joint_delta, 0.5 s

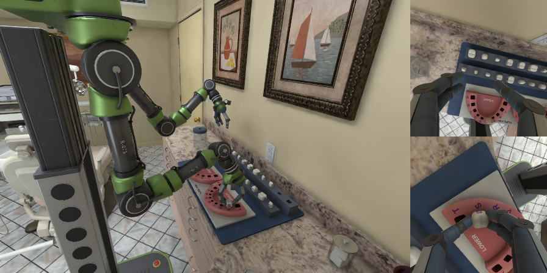R joints -12 -5 112 -25 -81 -146, 461 -193 73, -11 -5 -99, -89 44 7, 21, tips 0 -18 144, 12 20 146, -12 20 146. L joints 9 27 103 45 -108 107, 634 223 267, 26 0 -97, 13 -99 4, 52, tips 0 35 145, 12 -34 147, -12 -34 147. Torso joints 721. Base. Camera 108 -760 634, 35 86 -37, 93 -38 1

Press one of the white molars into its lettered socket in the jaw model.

R501497471498530513485t500520491i500482493m500482493 L499503494499502499501t500501500i500500499m500500499 B500500500
